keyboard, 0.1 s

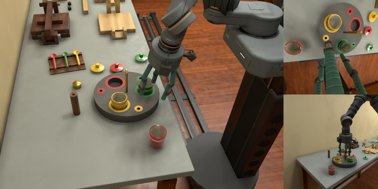R 61 653 731, -16 98 13, -81 -21 55, 74. Base. Camera 1647, 2 68 73, 100 -3 0

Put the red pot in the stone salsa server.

> d2 s24 k1 q2 l2
